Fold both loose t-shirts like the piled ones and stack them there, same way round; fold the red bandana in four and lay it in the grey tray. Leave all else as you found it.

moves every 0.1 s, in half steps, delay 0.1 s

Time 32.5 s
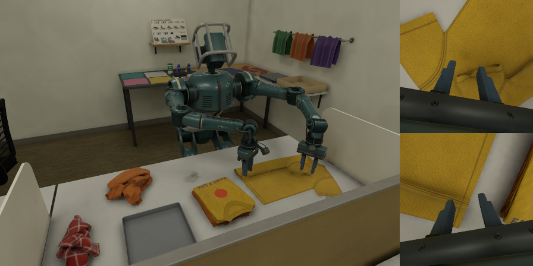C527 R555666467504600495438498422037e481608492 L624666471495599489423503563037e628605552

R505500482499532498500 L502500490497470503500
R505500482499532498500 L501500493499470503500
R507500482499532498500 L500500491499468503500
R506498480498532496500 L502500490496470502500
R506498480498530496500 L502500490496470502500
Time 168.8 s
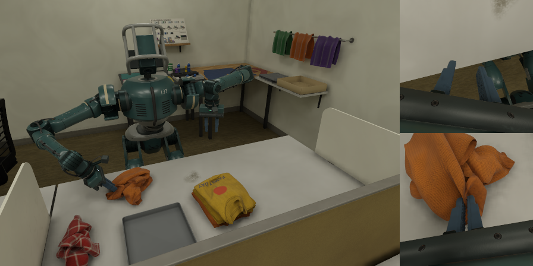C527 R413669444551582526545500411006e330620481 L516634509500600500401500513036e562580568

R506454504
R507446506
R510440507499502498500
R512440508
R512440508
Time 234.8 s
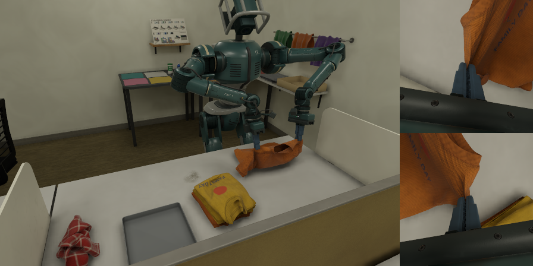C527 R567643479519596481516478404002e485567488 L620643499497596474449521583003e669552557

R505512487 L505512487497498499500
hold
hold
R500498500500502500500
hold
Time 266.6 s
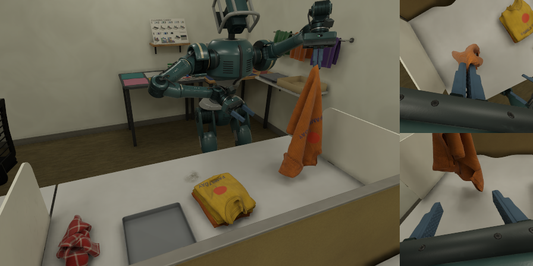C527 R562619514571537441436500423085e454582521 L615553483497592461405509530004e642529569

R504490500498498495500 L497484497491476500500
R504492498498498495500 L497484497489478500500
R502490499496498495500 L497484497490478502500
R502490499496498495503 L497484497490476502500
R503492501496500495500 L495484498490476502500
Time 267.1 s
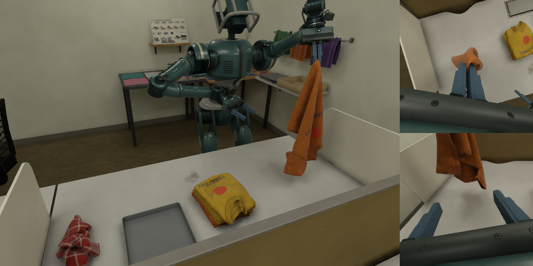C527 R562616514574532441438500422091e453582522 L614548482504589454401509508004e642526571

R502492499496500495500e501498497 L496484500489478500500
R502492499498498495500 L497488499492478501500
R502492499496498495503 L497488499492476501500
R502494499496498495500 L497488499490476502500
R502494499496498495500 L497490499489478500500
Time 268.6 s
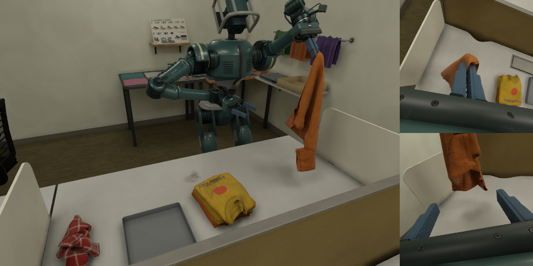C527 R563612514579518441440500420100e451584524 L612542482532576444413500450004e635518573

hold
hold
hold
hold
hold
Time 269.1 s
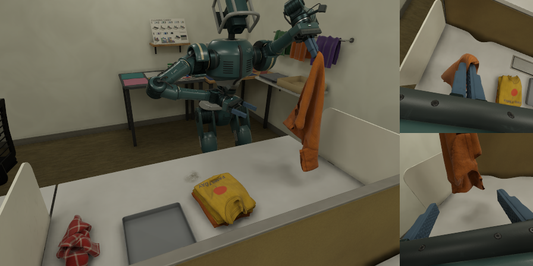C527 R564612514579517441440499420100e451584524 L612542482532577444414500450004e635518573

hold
hold
hold
hold
hold
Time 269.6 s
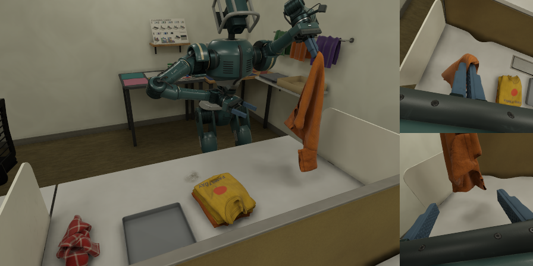C527 R564612514579517441440500420100e451584524 L612542482532577444414500450004e635518573

hold
hold
hold
hold
hold
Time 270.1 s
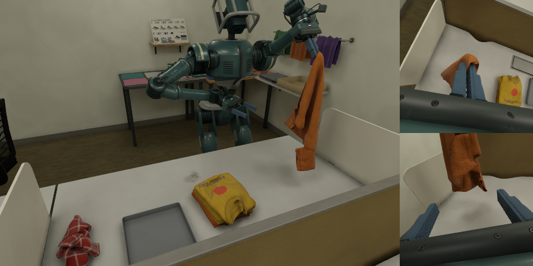C527 R564612514579517441440500420100e451584524 L612542482532577444414500450004e635518573

hold
hold
hold
hold
hold
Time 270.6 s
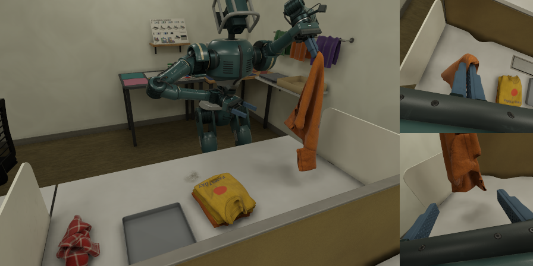C527 R564612514579517441440500420100e451584524 L612542482532577444414500450004e635518573

hold
hold
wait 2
L500500500500504500500
L500500500502510499500
L500500500503514501500
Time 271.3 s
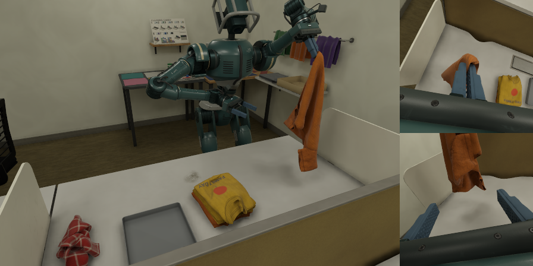C527 R563612514579517441440500420100e451584524 L612542482532577444413500451004e635518573

L499500498503518501500
L499500498504520500500
L499500498504520500500
L499500498504520500500
L499500498503520501500
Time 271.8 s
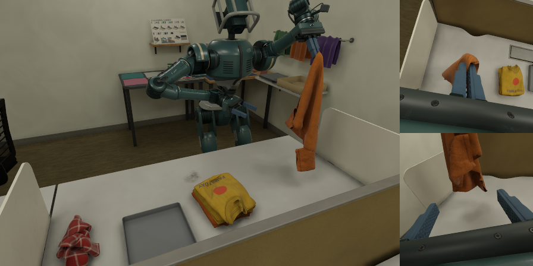C527 R564612514579517441440500420100e451584524 L612542481523579442406501465004e638520574

L500500500503520501500
L500500500504520500500
L497498499504520500500
L497500499504520500500
L500500500504520500500
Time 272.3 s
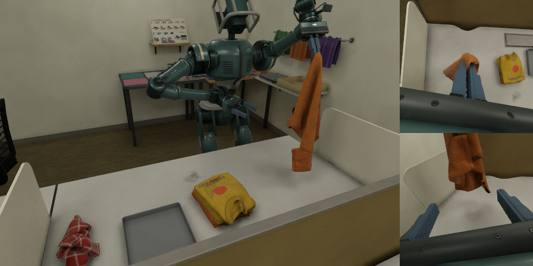C527 R564612514579517441440500420100e451584524 L612542481512581442401502483004e641522574

L500500500503520501500
L500500500503522501500
L500500500504522500500
L500498500504520500500
L497500499504520500500
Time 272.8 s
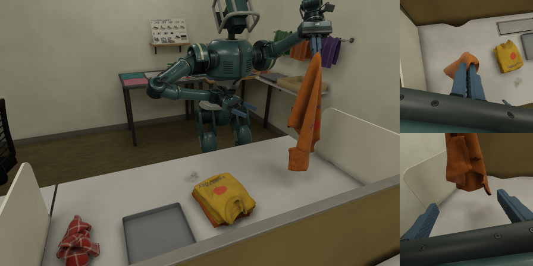C527 R564612514579517441440500420100e451584524 L612542481501582443400502501004e644525574

L498500501504520500500
L500500500504520500500
L500500500503520501500
L498500501503520501500
L500498500504520500500
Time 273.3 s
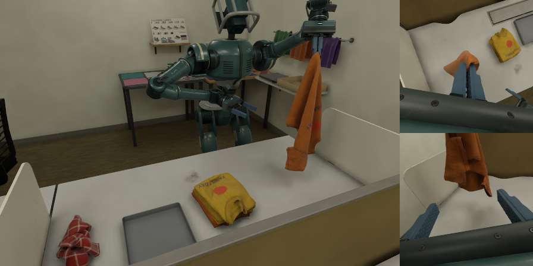C527 R564612514579517441440500420100e451584524 L611542481490585448402502521004e644527572

L500498500504520500500
L498500501503516501500
L498500501503512501500
L500500500
L500500500500504500500
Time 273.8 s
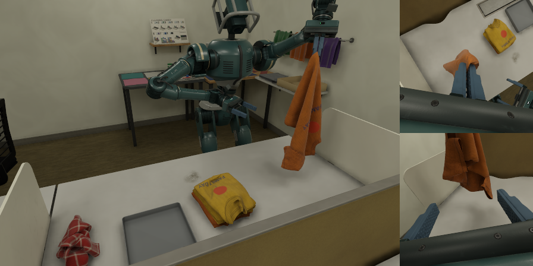C527 R564612514579517441440500420100e451584524 L611542481483586452406500535004e643528571

hold
L501500502500500500500
L500500500
hold
hold
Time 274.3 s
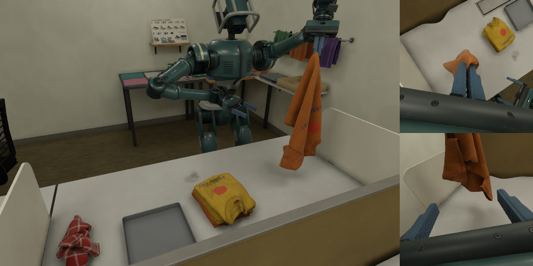C527 R564612514579517441440500420100e451584524 L611542481482586453407500537004e643528570

hold
hold
hold
hold
hold
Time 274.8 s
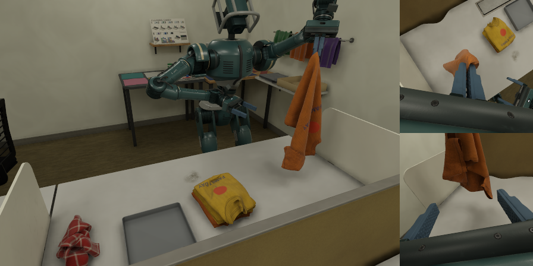C527 R564612514579517441440500420100e451584524 L611542481482586453407500537004e643528570

hold
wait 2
R501500497494502501497
R500500496487504501493
R501502493482506504500
R502502490476508504497
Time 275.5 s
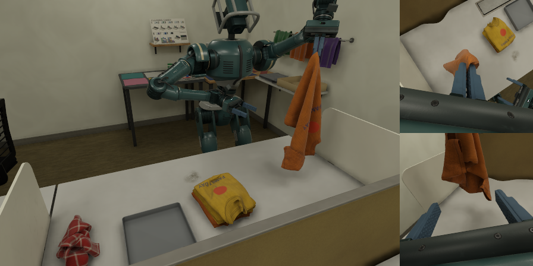C527 R564612513578515440439496421093e452585523 L611542481482586453407500537004e643528570

R504504489474508505500e526518490
R506504489474508505496e526518490
R507500486473508503500e526516490
R505502487473510503496
R506502489473510503500
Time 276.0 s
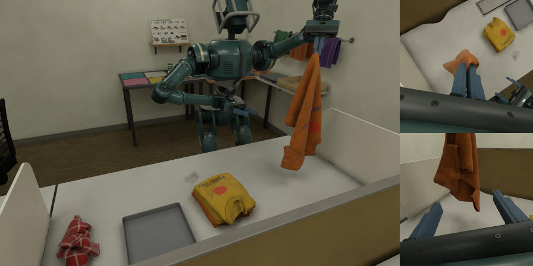C527 R565613511574505432435477428086e458590521 L611542481482586453407500537004e643528570

R508502488474508505496
R510500487474508505500
R510502487474508505496
R510502487474508505500
R509502485473510503496
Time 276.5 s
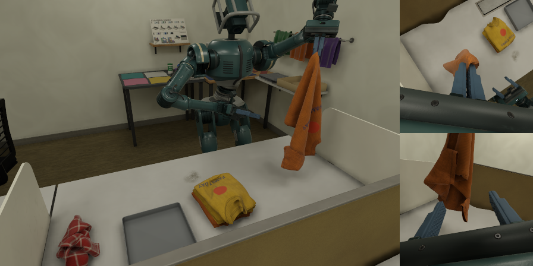C527 R567614507568489427431456443074e464595520 L611542481482586453407500537004e643528570

R510502487473508503500e528512494
R511500486474508505496
R511500486472508506500
R511502486474508505496
R511502486473510503500
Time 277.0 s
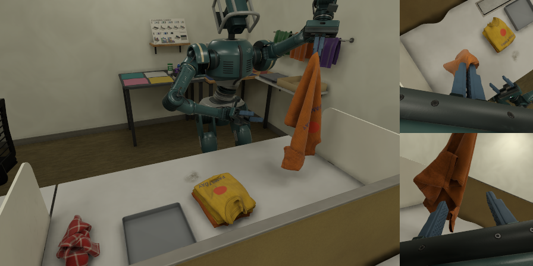C527 R569614504563475427429442459066e471599519 L611542481482586453407500537004e643528570

R511500486473510503497
R512500488474508505500
R513502485474508505497e528504494
R513502485474508505500
R516502486474508505497
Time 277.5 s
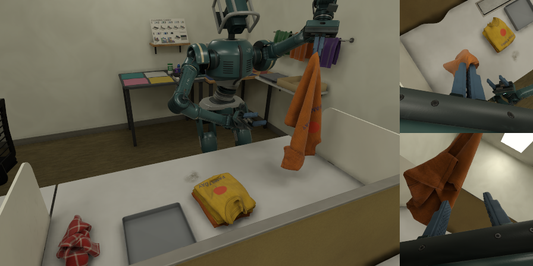C527 R573614500558458431430431483056e478602518 L611542481482586453407500537004e643528570

R518502486474508505500
R519502485473508503497
R519502485473508503500
R519502485474510505497
R521502484474510505500
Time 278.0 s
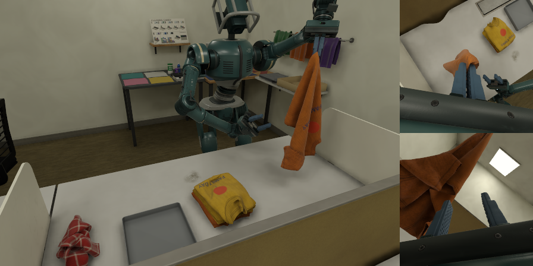C527 R578615496555443439432427506050e486604518 L611542481482586453407500537004e643528570

R523502483474508505497
R525502482474508505500
R525502482474508505497e542502501
R525502482474508505500e545502502
R525502482476508504500
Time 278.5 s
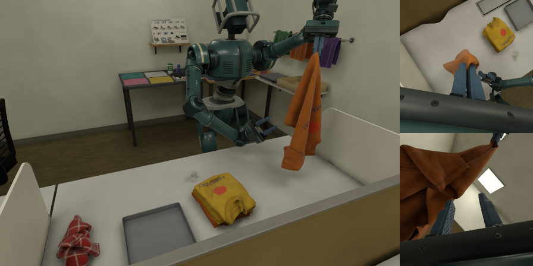C527 R584615491553432450437428530041e496606518 L611542481482586453407500537004e643528570

R521502484479508503500
R517502488484506503500
R510502493492502501500
hold
R501500502500500500500
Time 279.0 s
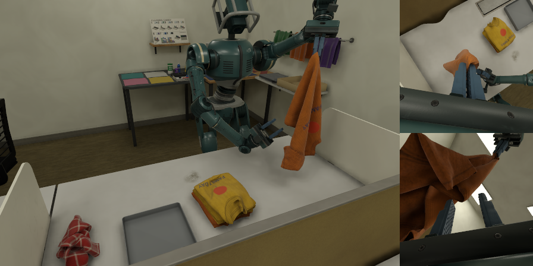C527 R589616487553426459441433545041e504607520 L611542481482586453407500537004e643528570

hold
R500498500
R506490495
R515480489
R518474487
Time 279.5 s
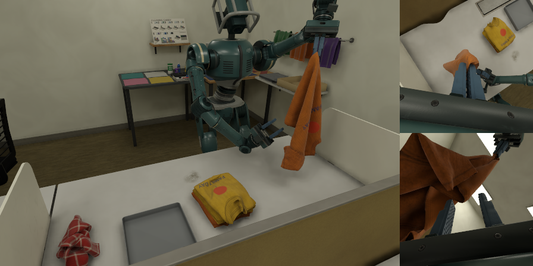C527 R589615487553426459441433545041e504607520 L611542481482586453407500537004e643528570

R518474487
R517476488
R517478488
R515478489
R514480492
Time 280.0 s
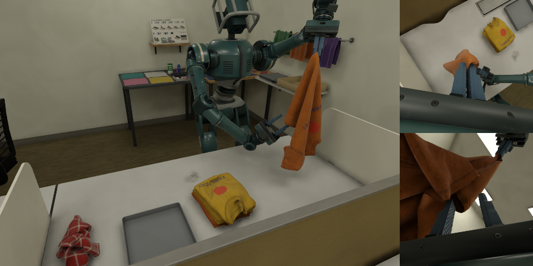C527 R593609484553426459441433545041e506604518 L611542481482586453407500537004e643528570

R510486493
R508490494
R505494496
hold
hold
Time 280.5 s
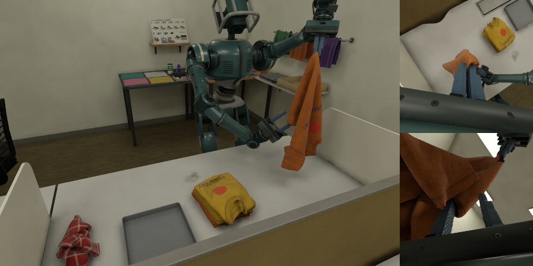C527 R597605482553426459441433545041e508602518 L611542481482586453407500537004e643528570

R500500500500500500489
hold
hold
hold
R500500500500500500490
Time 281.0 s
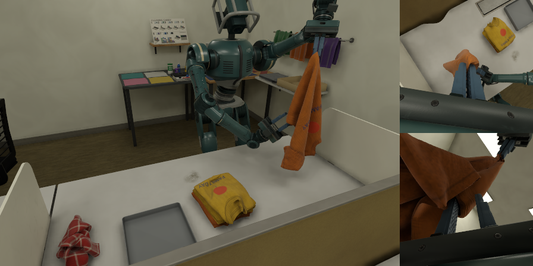C527 R597605482553426459441433545030e508602518 L611542481482586453407500537004e643528570

hold
R500500500500500500497
hold
hold
hold
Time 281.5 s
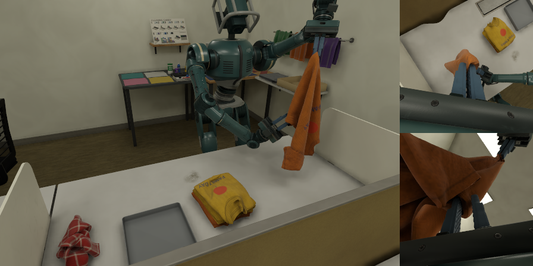C527 R597605482553426459441433545019e508602518 L611542481482586453407500537004e643528570

R498500501500500500491
hold
R500500500
hold
R500500500500500500495
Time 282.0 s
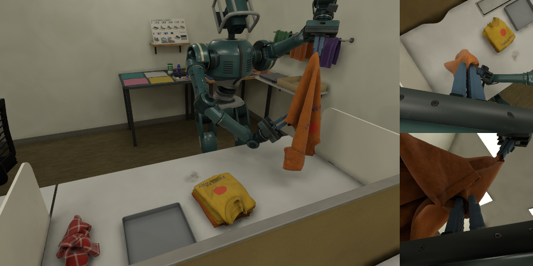C527 R596605482553426459441433545009e508602518 L611542481482586453407500537004e643528570

R500500500500500500495
hold
hold
hold
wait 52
R501498502e487520510
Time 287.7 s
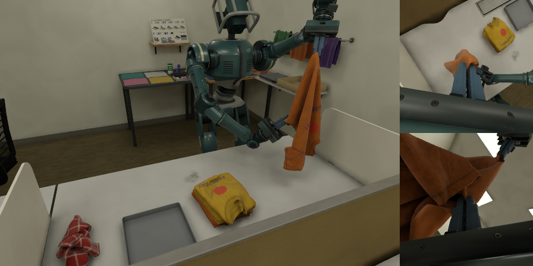C527 R596605482553426459441433545003e508602518 L611542481482586453407500537004e643528570

Re479538518
Re477542523
R500500500e482540523
Re485540526
R501500502e489540529
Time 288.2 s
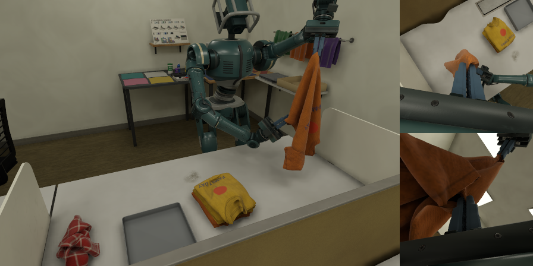C527 R597605482553426459441433545003e504610522 L611542481482586453407500537004e643528570

Re492538532
R501498502e497536532
Re499534533
Re502534534
R498500501502498499500e499530531 L501500502500502500500
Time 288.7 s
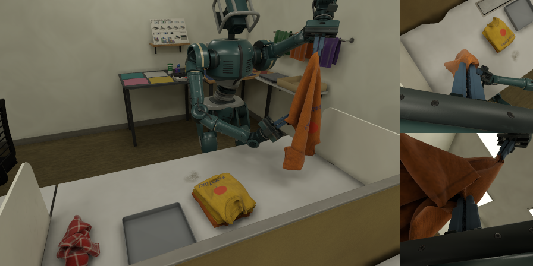C527 R597605482553426459441433545003e502620530 L611542481482586453407500537004e643528570

R492498501507496501500e484520518 L501500506500504500500
R485494505514494502500e464514512 L503498512502506499500
R475492507521492504500e448514516 L504498520502510499500
R471490509526490504500e442512517 L504500524501512497500
R469488509528488503500e439508516 L505502526501512497500
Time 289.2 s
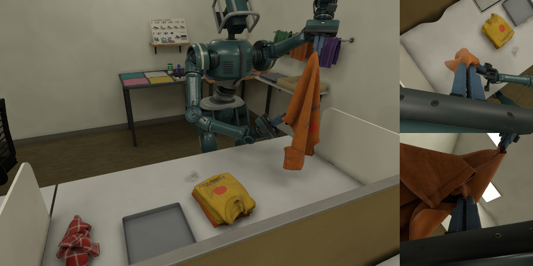C527 R592604483557433453441427533003e495626536 L612542484480587455409501542004e645529571

R472488510528488503500 L504502524504512498500
R472488510528488505500 L504502524504512498500
R472486510527488506500 L504502524504512498500
R469484509528488503500 L505502526502512499500
R471486509528488503500 L504502524502512499500e514498518
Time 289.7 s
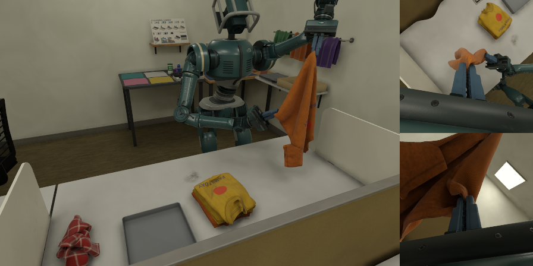C527 R586601485564447444441420510003e480627541 L613542490477588459414501551004e649529575

R472486510528488505500 L504504524502512499500
R472484510528488505500 L504502524501512497500
R473482512526488504500 L503504527503512497500
R472480510526488504500 L503504527504512498500
R472480510528488505500 L503506527502512499500
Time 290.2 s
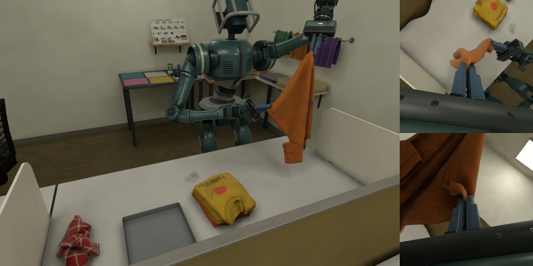C527 R577596489573466441445419480003e469628546 L614543498474589463420502560004e653530579

R472480510528488505500 L503508527502512499500
R472480510528488505500 L503508527504514498500
R472478510530488504500 L505508526504514498500
R473478512531488506500 L503510527502512499500
R473478512529488507500 L503510527502512499500
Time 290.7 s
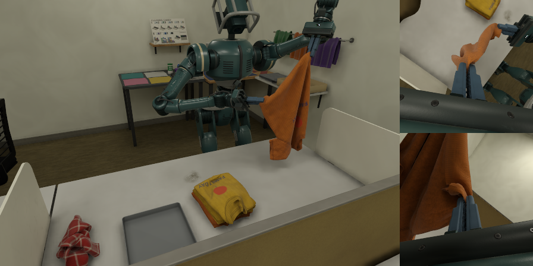C527 R570589492580484442452426454003e454612538 L615546505472590468428502569004e657532582

R473476512528488505500 L504510529501512497500
R473476512528488505500 L501510528503512497500
R473476512528488505500 L501510528504512498500
R474474511528488505500 L501510526502512499500
R475476513528488505500 L501510526502512499500
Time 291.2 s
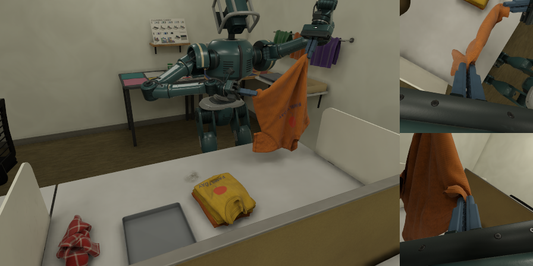C527 R562583495586502450461439431003e442591534 L616548512470592473436502577004e661534586

R475476513528488505500 L498508525502512499500
R477478512528488505500 L498506525504512498500
R479478512528488505500 L498506525503512497500
R479480512527490506500 L497506523501512497500
R481480511526490504500 L496506521502512499500
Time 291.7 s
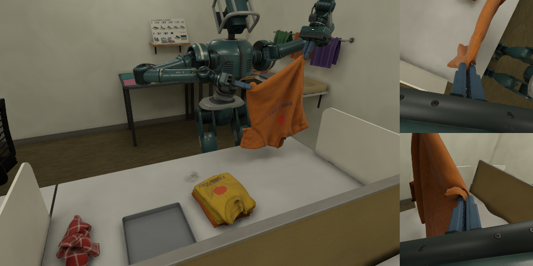C527 R556576499591517462472457414003e434572537 L616551519469593478444502583004e664536588

R483478512526490504500 L498506521502510499500
R483478510526490504500 L497506519502510499500
R482478513526488504500 L496506521502510499500
R482478514528488503500 L496504521504512498500
R483476516528488505500 L495504524503512497500
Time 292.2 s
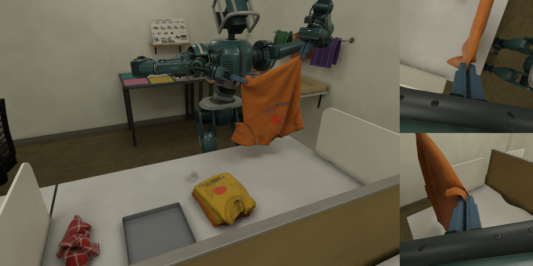C527 R551570501593527475481477404003e431565541 L615552524468593482453501588004e665537590

R482474514528488505500 L495506524501512497500
R484476514526488504500 L496506521502512499500
R488480512521490502500 L496504515502510499500
R492488508514494502500 L496502511502506499500
hold
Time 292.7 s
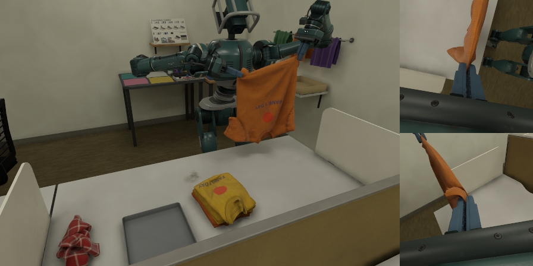C527 R547564505594534491491499400003e430564542 L614553529469594487462500592004e667538592

hold
hold
hold
hold
hold
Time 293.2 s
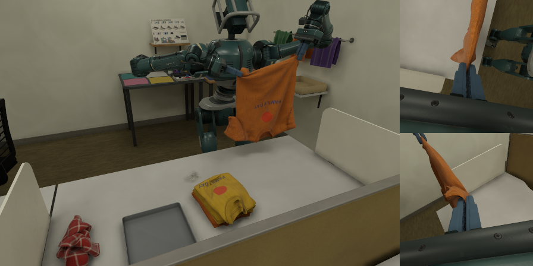C527 R547564505593535492492500400003e430564541 L613553530468594487462500592004e667538592

hold
hold
hold
hold
hold
